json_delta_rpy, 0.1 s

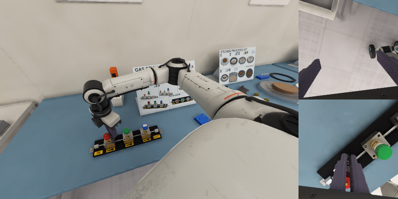R 441 -91 919, 0 0 -100, -97 -25 0, 8. L 329 501 1210, 0 0 -100, 0 -100 0, 128. Base. Head -41 41. Camera 133 -56 1369, 56 -50 -66, -66 -75 0

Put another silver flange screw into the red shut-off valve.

{"right": {"grip": 0.15}}
